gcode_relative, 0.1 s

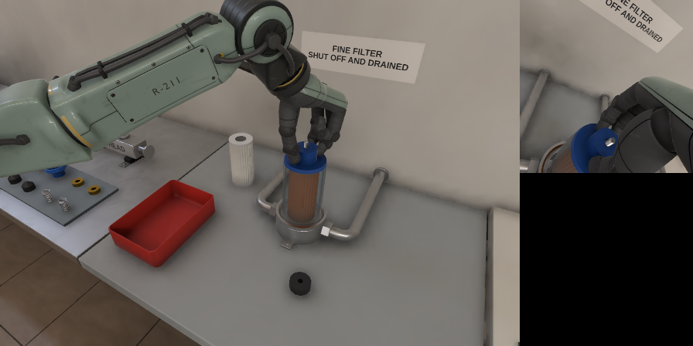R 459 -393 197, 1 0 -100, 81 -59 1, 32, tips 20 30 148, 31 81 150, 8 81 150, -13 50 69. Camera -37 -446 504, 78 22 -59, 26 -97 -2

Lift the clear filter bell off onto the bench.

G91 G1 X0.0 Y0.0 Z0.0 A0.0 B0.0 C0.0 S17.6
M100 (thumb) -0.1 -1.7 0.1
